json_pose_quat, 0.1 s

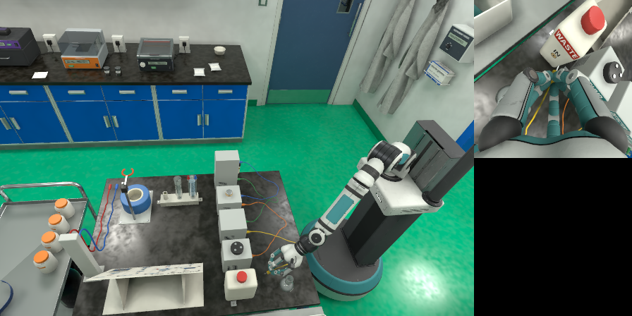R 723 374 144, 66 18 -73, 4 -98 -21, 9, tips 0 -12 146, 10 -3 146, 7 10 146, -5 11 146, -11 -5 146. Base. Camera 1031 849 1330, -14 -69 -71, -99 12 8
{"arm": {"position": [0.723, 0.374, 0.144], "rotation": [0.104, -0.930, 0.020, -0.353], "gripper": 0.009, "thumb": [0.000, -0.012, 0.146], "index": [0.010, -0.003, 0.146], "middle": [0.007, 0.010, 0.146], "ring": [-0.005, 0.011, 0.146], "little": [-0.011, -0.005, 0.146]}, "base": [0.000, 0.000, 0.000]}

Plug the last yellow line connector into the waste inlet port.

{"arm": {"position": [0.731, 0.388, 0.133], "rotation": [0.077, -0.923, 0.097, -0.363], "gripper": 0.000, "thumb": [0.000, -0.009, 0.145], "index": [0.006, -0.002, 0.143], "middle": [0.005, 0.006, 0.144], "ring": [-0.004, 0.006, 0.144], "little": [-0.007, -0.002, 0.144]}}
